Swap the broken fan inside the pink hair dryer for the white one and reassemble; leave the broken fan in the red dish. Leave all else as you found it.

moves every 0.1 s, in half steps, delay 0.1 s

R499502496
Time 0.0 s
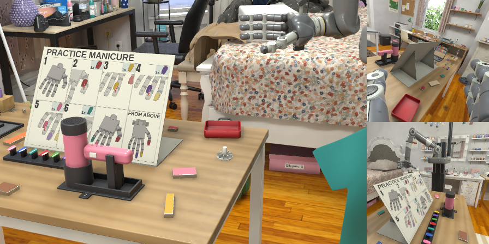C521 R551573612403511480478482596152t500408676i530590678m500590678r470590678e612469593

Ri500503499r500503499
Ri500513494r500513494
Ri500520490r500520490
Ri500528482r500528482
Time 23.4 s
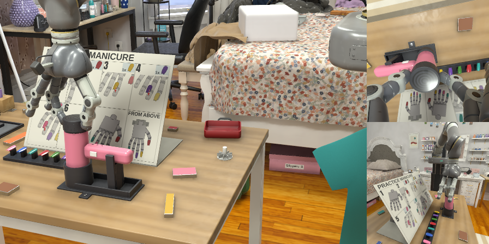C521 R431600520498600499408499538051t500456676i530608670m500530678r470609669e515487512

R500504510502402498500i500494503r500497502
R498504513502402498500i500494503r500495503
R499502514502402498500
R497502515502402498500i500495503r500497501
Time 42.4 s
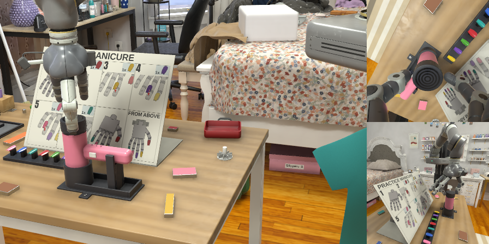C521 R431600519500600500480500598063t500456676i530625657m500542678r470625657e520489510

Rt500505500m500495500
R500500500500502500500t500505500m500495500
Rt500499500m500495500
R500500500500492500500t500505499i500499501m500492499r500499501
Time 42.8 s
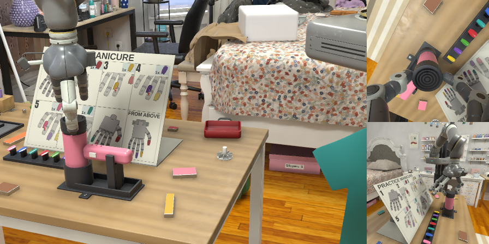C521 R431600519500600500480500598056t500459676i530625657m500538678r470625657e520490510

R501500501500456500500t500515496i500495505m500478494r500494506
R501500499500418500500t500525493i500493506m500466488r500493506
R501498499500400500500t500526493i500492507m500463487r500493506
R501498501500398500500t500527493i500491507m500463487r500492506
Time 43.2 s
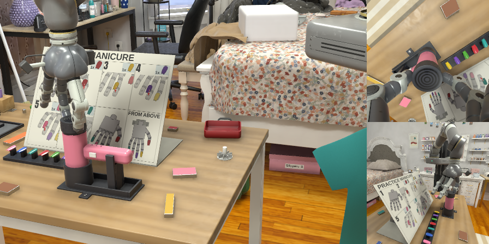C521 R431600519500600501433500574052t500461675i530617664m500536678r470619662e520488514

R501498501500398500500i500493505r500492506
R500498500500398500500i500494504r500492506
R499498501500398500500i500495503r500492505
R500498503500398500500i500494503r500492505
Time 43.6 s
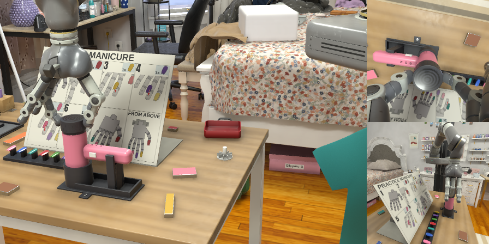C521 R431600519500600501400500503051t500461675i530609669m500536678r470610669e520487520

R501498501500398500500i500494504r500494504
R500498503500400500500i500493504r500493504
R499498501500400500500
R499500501500398500500i500498501m500462486r500498501
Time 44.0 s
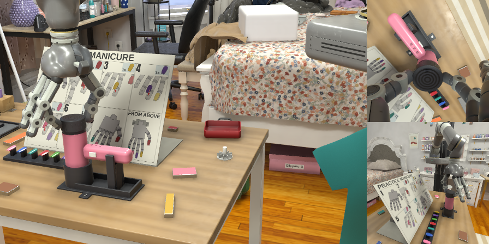C521 R431600519499600500427500431051t500461675i530601674m500536678r470601674e520486526

R499500501500398500500i500498501r500498501
R500500500500398500500
R500500500500398500500
R500500500500400500500
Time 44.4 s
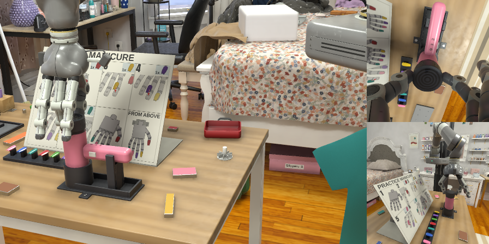C521 R431600519500600499499499400051t500461675i530600674m500536678r470600675e520488531

R500498500500400500500
R499498501501406501500
R500500500500442500500
R500500500500482500500
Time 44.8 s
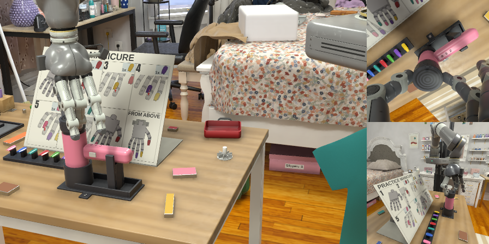C521 R431599519500600499559500419051t500461675i530600675m500536678r470599675e520489535

R500500500
hold
hold
R500494500500500500500
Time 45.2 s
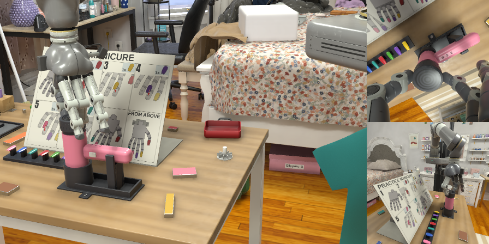C521 R431600519500600500559500420051t500461675i530600675m500536678r470599675e520489535

R500486500
R500472500
R500462500
R500458500
